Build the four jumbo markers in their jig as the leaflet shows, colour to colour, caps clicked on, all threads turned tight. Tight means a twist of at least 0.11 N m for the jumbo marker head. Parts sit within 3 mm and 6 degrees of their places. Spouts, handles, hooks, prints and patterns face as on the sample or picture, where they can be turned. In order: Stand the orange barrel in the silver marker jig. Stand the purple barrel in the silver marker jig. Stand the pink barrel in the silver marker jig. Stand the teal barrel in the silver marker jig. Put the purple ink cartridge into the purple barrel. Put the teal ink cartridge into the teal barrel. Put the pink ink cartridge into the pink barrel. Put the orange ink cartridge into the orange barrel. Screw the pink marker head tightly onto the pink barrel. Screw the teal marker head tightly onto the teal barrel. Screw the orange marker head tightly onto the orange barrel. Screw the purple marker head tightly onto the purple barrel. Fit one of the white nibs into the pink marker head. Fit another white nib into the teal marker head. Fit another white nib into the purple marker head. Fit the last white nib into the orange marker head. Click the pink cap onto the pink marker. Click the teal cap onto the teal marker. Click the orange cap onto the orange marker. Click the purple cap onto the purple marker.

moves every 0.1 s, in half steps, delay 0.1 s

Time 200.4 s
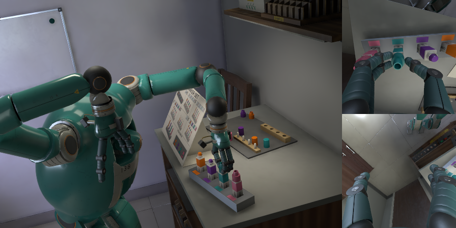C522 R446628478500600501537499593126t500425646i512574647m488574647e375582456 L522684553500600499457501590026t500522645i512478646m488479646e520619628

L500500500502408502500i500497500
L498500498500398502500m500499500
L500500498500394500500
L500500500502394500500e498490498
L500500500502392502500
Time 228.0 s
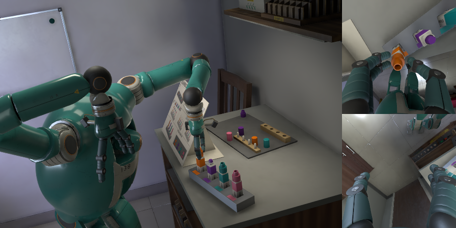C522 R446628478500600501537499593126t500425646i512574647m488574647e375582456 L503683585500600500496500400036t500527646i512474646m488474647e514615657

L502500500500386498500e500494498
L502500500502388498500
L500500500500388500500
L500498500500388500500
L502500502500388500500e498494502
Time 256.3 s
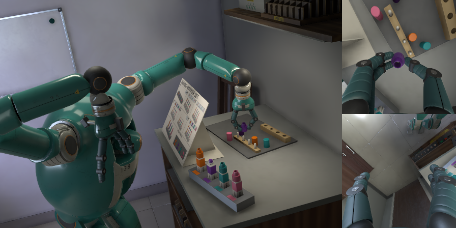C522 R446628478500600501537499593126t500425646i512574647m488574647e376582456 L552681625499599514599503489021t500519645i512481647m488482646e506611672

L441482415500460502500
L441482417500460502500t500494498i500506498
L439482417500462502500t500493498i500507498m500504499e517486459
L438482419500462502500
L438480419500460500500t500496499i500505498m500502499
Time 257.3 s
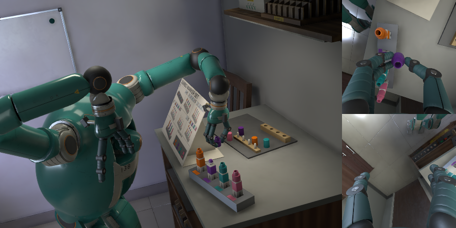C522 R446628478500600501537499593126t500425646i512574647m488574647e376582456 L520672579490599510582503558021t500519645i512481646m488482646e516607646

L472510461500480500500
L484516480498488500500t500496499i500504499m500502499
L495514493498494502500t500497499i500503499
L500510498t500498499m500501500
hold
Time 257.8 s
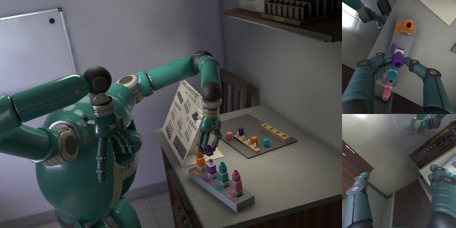C522 R446628478500600501537499593126t500425646i512574647m488574647e376582456 L513674569488599507571503570021t500519646i512481646m488482646e518608639

L500504502
Lt500497499
Lt500496499
Lm500502499
hold
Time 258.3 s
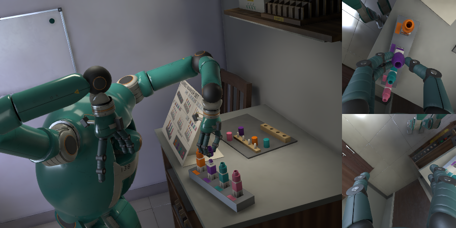C522 R446628478500600501537499593126t500425646i512574647m488574647e375582456 L513675570488599507571504570021t500520645i512481646m488482646e518609639

L500502500500500498500
L498510502494500489500
L496518501488500479500
L496522501489500483500
L498520502493500492500
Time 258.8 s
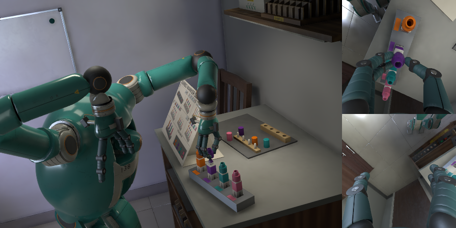C522 R446628478500600501537499593126t500425646i512574647m488574647e375582456 L513678570498600502571500570021t500519645i512481646m488482646e517609641

L500520500e500502502
L500520500
L500516500
L500512500
hold
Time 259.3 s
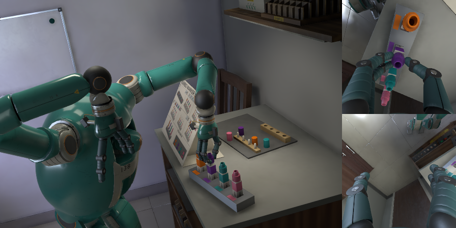C522 R446628478500600501537499593126t500425646i512574647m488574647e375582456 L513683570499600500571500570021t500519645i512481646m488482646e518610642

hold
hold
L500502500500506500500i500504499
L500504500500512500500
L500504500500524500500t500495498
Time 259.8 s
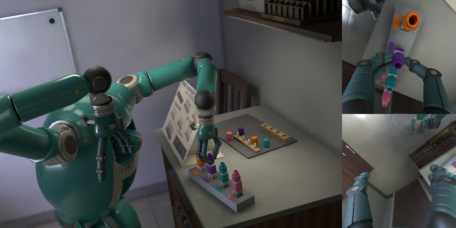C522 R446628478500600501537499593126t500425646i512574647m488574647e375582456 L513683570499600500573500568021t500519645i512481646m488482646e518611642

L498502500500540500500m500503499
L498502500498568500500t500494498i500505499
L498502500498592500500t500492497i500507498m500505498
L498502500500602500500t500491497m500506498e501500496
L498502498500606500500i500507498
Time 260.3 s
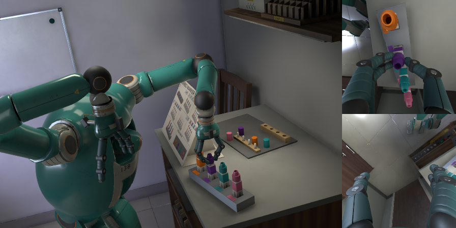C522 R446628478500600501537499593126t500425646i512574647m488574647e375582456 L513683569500600500598501518020t500519645i512481646m488482645e518612642

L498502498498606500500t500490497i500508498
L498502500498606500500
L498502502498608500500
L498502502500606500500t500491497
L498502502500606500500e500500498
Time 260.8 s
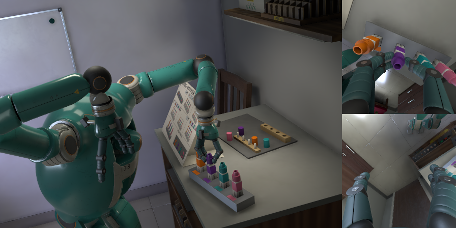C522 R446628478500600501537499593126t500425646i512574647m488574647e375582456 L513683569500600500569500428019t500518645i512482646m488482645e518614642

L498502502500606500500t500493497i500507498m500505499
L498502502498606500500t500493498i500506498
L498502502498606500500m500504499
L498502502500606500500
L500502502500606500500e500502500
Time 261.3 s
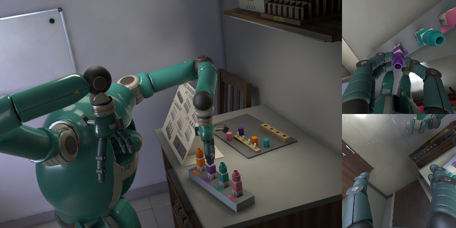C522 R446628478500600501537499593126t500425646i512574647m488574647e376582456 L512683570500600500479500402020t500519645i512482646m488482646e518615642

L500502502500608500500
L500502502498606500500
L500502502498606502500t500494498i500505499m500503499
L502502502500606502500e500502502
L502502502500604500500
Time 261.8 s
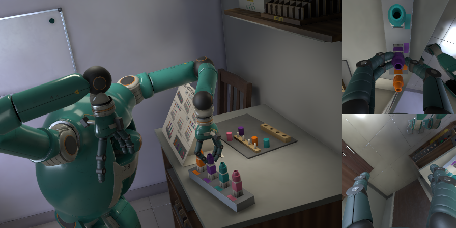C522 R446628478500600501537499593126t500425646i512574647m488574647e375582456 L512683570500600500407500463020t500519645i512481646m488482646e518616643

L502502502500606500500
L502502502500606500500t500495498i500504499m500502499
L502502500498606500500m500503499e500502502
L502502500498606500500t500494498i500505499
L502502500500606500500t500493498i500506499m500505499
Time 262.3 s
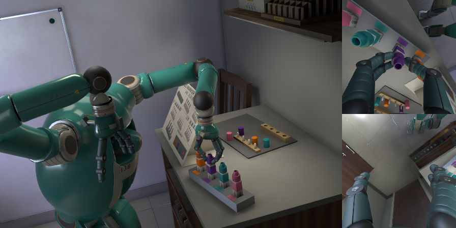C522 R446628478500600501537499593126t500425646i512574647m488574647e375582456 L512683570500600500418500557020t500519645i512481646m488482646e518617644

L502502500500604500500
L502502500500600500500t500492497i500507498e500500498
L502502500500562500500
L500502500500524500500t500493498i500506499m500504499
Lt500494498i500505499
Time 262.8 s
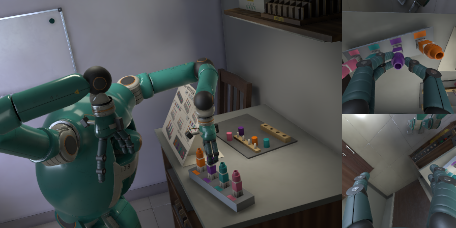C522 R446628478500600501537499593126t500425646i512574647m488574647e376582456 L513683570500600500479500598020t500518645i512481646m488482646e518618644

hold
Lt500496499i500504499m500502499
Lt500499500i500501500m500501500
L500500500t500501500i500499500m500499500
L500500500502494500500t500502500i500498500m500498500
L500500500502488500500t500503500i500497500m500497500
L500500500500476500500t500504500i500496500m500496500
L500500500500462500500t500506500i500495500m500494501
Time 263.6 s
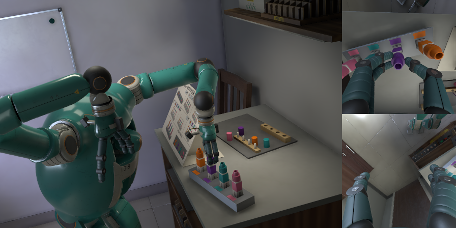C522 R446628478500600501537499593126t500425646i512574647m488574647e375582456 L513683570500600501476499597025t500521645i512479647m488480646e518618643

L500500500500432500500
L498500500500404500500
L498500500500392500500m500499500e500494502
L498500502500390500500
L498500500502388500500
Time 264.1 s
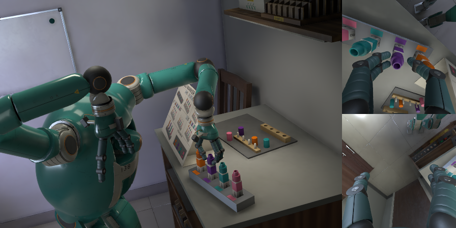C522 R446628478500600501537499593126t500425646i512574647m488574647e375582456 L512683570500600500421500561036t500527646i512474647m488474647e518617643

L498500500502388500500
L498500498500388500500e498490498
L498500498500388500500
L498498498502388500500
L498502500502388500500
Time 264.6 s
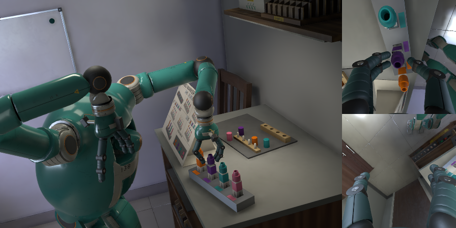C522 R446628478500600501537499593126t500425646i512574647m488574647e375582456 L512683570500600500407500463036t500527646i512474647m488474647e518616643

L500500498500388500500
L500500498500388500500e499490496
L502500498502390500500
L502500498502388500500
L500500498502388500500
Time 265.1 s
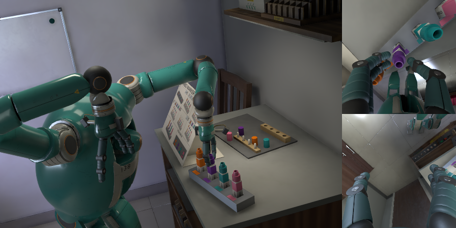C522 R446628478500600501537499593126t500425646i512574647m488574647e375582456 L512683569500600500485500401036t500527646i512474647m488474647e518614642

L500500498500390500500
L502500500500390498500e498490498
L502500500502388500500
L502500498502388500500
L502502500502388500500
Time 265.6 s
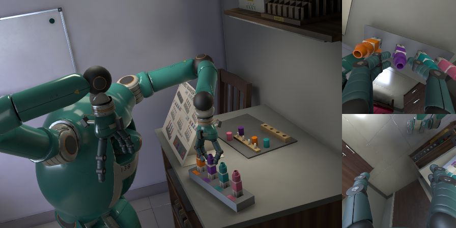C522 R446628478500600501537499593126t500425646i512574647m488574647e375582456 L512683569500600500577500436036t500527646i512474647m488474647e518613642

L502500500500388500500e498490500
L502500502500388500500
L502500502500388500500
L502500502502388500500
L502500502502388500500
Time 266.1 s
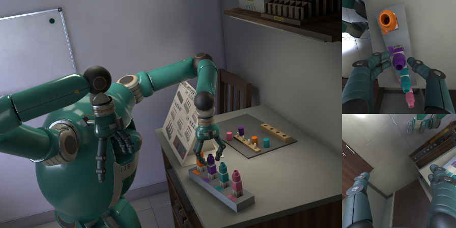C522 R446628478500600501537499593126t500425646i512574647m488574647e375582456 L513683569500600500594500533036t500527646i512474647m488474647e518612642

L502500502502398500500e498490498
L500500502500434500500
L500498500
L500500500500496500500
hold
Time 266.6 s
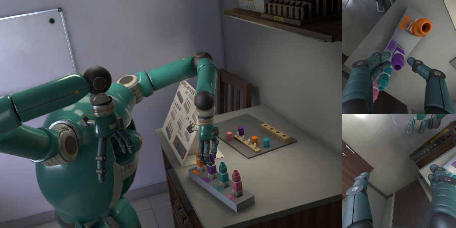C522 R446628478500600501537499593126t500425646i512574647m488574647e375582456 L513683570500600500550500587036t500527646i512474647m488474647e518610642

hold
Lt500496500i500504500m500504500
L502498498t500489500i500511500m500511500
Lt500489497i500509498m500508498
L500498498500502500500t500498500i500502500m500502500
L500500500500506500500t500493497i500506498m500505498
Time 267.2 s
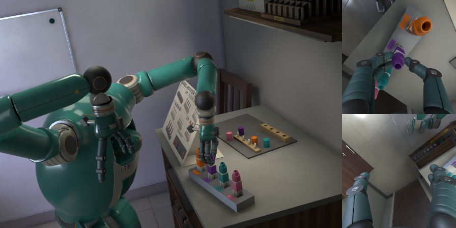C522 R446628478500600501537499593126t500425646i512574647m488574647e375582456 L513683570500600500550500587021t500519645i512481646m488481646e518610642

L500500500500514500500t500476489i500520493m500519493
L500500500500524500500t500462476i500532484m500531485
L500500500500538500500t500459472i500535481m500534482
L502500498500568500500
L502500498498596500500t500461473
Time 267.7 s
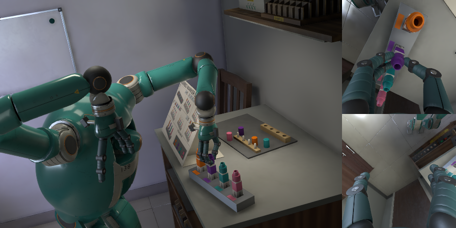C522 R446628478500600501537499593126t500425646i512574647m488574647e375582456 L513683570499600500570500572017t500516644i512482646m488483646e518611642

L500502498498608500500e500502498
L500502498500612500500
L500502498500612498500
L500502498498612500500
L500500498498612500500
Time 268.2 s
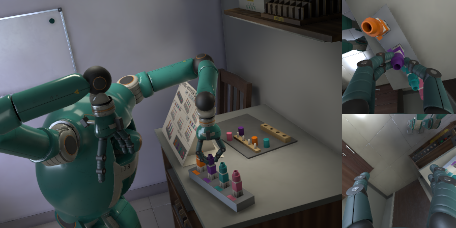C522 R446628478500600501537499593126t500425646i512574647m488574647e375582456 L513684569500600500598500480017t500516644i512482646m488483646e518613642

L498500498498612500500e500502498
L498500498498612500500
L498500498498612500500
L498500500498612500500
L498500500498612500500e500502500
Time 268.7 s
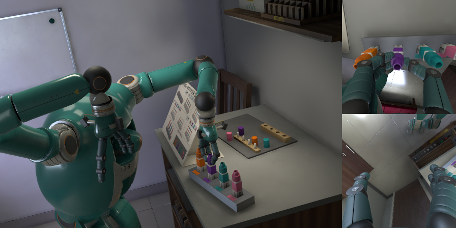C522 R446628478500600501537499593126t500425646i512574647m488574647e375582456 L513684569499600500533500406017t500516644i512482646m488483646e518614642

L498500500498610500500
L498502500498612500500
L498502502498612500500
L498500502498612500500e500500502
L498500502498612500500
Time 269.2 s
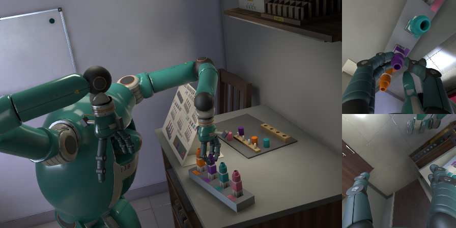C522 R446628478500600501537499593126t500425646i512574647m488574647e375582456 L513684569500600500436500423017t500516644i512482646m488483646e519616642

L498500500498612500500t500462474
L500500502500610502500
L500502502500612502500e500502502
L500502502500612502500
L500500502498612500500
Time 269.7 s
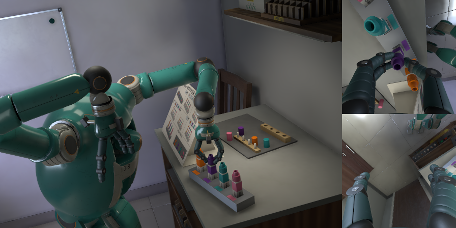C522 R446628478500600501537499593126t500425646i512574647m488574647e375582456 L513684569500600500401500516017t500516644i512482646m488483645e519617642

L500500502498610500500
L502500502500610500500
L502500500500612500500e500500500
L502502500500604502500
L502500500500566500500
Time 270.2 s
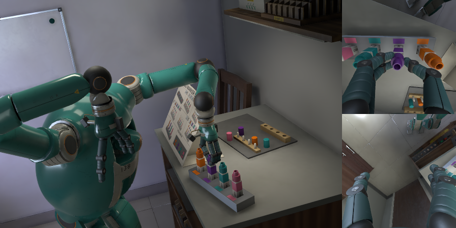C522 R446628478500600501537499593126t500425646i512574647m488574647e375582456 L513684570500600500462500592017t500516644i512482646m488483646e518618643

L500500500500524500500
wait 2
Lt500470483i500527487m500526488
Lt500489496i500510497m500510497
L500500500502496500500t500501500i500499500m500499500
L500498500502490500500t500502500i500498500m500498500
